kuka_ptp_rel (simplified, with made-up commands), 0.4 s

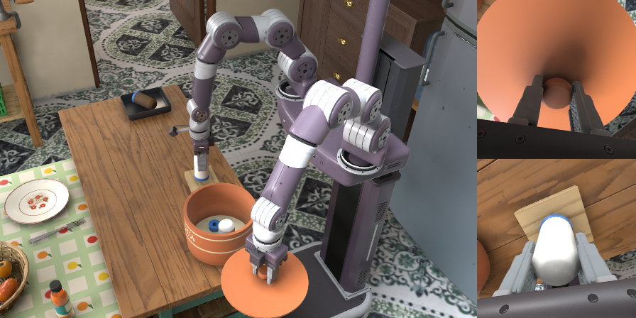R joints 4 33 38 98 -1 12 -168, 398 -214 107, 0 0 -100, -27 -96 0, 49. L joints 24 32 20 91 0 37 0, 446 360 216, -1 0 -100, -41 91 0, 35. Torso joints 813. Base. Camera 846 1042 1290, -32 -68 -66, -91 42 1

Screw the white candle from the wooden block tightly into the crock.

R: PTP_REL {A1 -1.45, A2 -9.24, A3 -3.75, A4 5.04, A5 -0.07, A6 8.34, A7 0.50}
R: GRIP(39.1)
L: PTP_REL {A1 0.00, A2 0.04, A3 -0.01, A4 -0.05, A5 0.00, A6 0.02, A7 0.00}
L: GRIP(0.0)
